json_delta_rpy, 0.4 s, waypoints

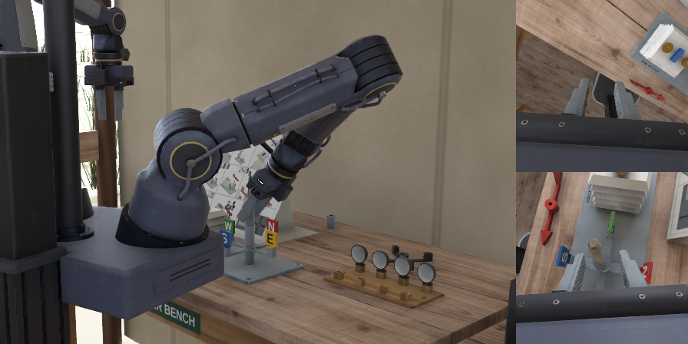R 410 -102 125, -1 59 -81, 100 1 0, 46. L 403 299 315, 0 0 -100, 21 -98 0, 34. Base. Camera -960 -997 533, 83 53 -19, 54 -84 0

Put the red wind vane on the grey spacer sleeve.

{"right": {"position": {"x": -6.0, "y": -17.7, "z": 26.1}, "rotation": {"roll": -0.5, "pitch": -0.1, "yaw": -0.2}}, "left": {"position": {"x": -0.4, "y": 0.1, "z": 0.1}}, "base": {"forward": 0.1, "left": 0.2, "turn_left": 0.0}}
